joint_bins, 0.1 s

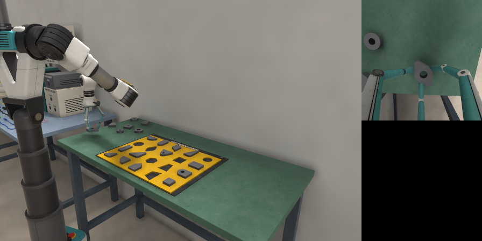R joints 46 21 -64 95 -131 98 108, 430 17 46, 0 0 -100, -68 73 0, 44, tips 0 -27 197, 28 16 199, -24 12 198. Torso joints 516. Base. Camera -748 -984 572, 89 33 -31, 34 -94 0

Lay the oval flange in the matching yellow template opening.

127 143 128 137 133 124 112 43 128 128 128 128 128 128 128 128 128 128 128 128 128
